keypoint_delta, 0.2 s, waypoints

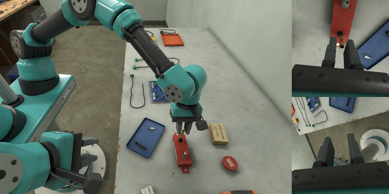R -131 354 184, 40 70 59, -5 66 -74, 30. L 140 478 330, 1 96 -26, -100 0 -4, 19. Camera 565, 1 70 72, 100 -2 0

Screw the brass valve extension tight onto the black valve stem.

R500500500 L486499497523500491518500517
